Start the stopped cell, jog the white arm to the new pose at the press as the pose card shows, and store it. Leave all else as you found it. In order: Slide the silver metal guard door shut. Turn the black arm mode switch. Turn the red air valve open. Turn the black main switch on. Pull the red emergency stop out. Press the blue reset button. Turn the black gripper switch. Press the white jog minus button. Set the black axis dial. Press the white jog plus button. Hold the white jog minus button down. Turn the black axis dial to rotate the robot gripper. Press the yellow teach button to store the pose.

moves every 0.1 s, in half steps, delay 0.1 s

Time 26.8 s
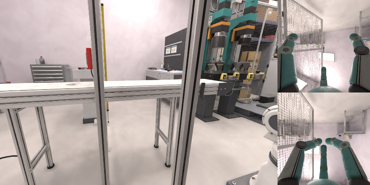C513 R588504065414547482495456410012t500486646i512507647m488507647e684502122 L605504000414547520504544410142t500582647i571459647m429459647e720503000

B567497493
B568497493
B569498493
B570498494
B570498494
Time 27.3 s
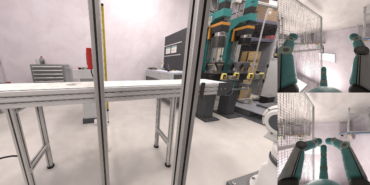C513 R552504062413547484493456410012t500486646i512507647m488507647e646502117 L566504000415547522501544410142t500582647i571459647m429459647e678503000

B570497494
B570497493
B571497493
B571498493
B571497493
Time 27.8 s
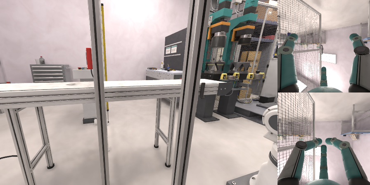C513 R517504060413547486491456410012t500486646i512507647m488507647e613502113 L530504000415547524499544410142t500582647i571459647m429459647e642503000

L502498500 B571497493
B571497494
B570498494
B570498494
B569498493
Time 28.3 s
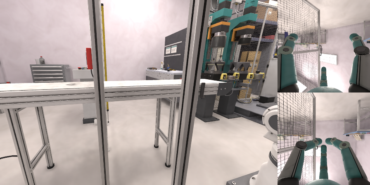C513 R482504059413547488489456411012t500486646i512507647m488507647e579502109 L494504000416547526497544410142t500582647i571459647m429459647e605503000

B568497493
B567497493
B567497494
B565498494
B564498494
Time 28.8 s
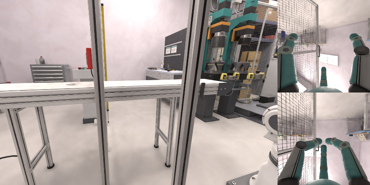C513 R449504058412547490487456411012t500486646i512507647m488507647e548502107 L459504000416547528495544410142t500582647i571459647m429459647e570503000

B562498494
B561498495
B560498495
B558498494
B556498494
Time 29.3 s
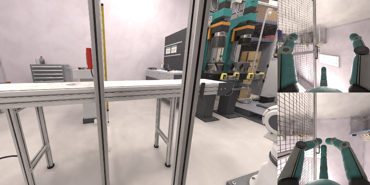C513 R422504058412547492485456411012t500486646i512507647m488507647e524502105 L430504000417547529494544410142t500582647i571459647m429459647e544503000

B554498495
B553498495
B550498495
B548498495
B546498496
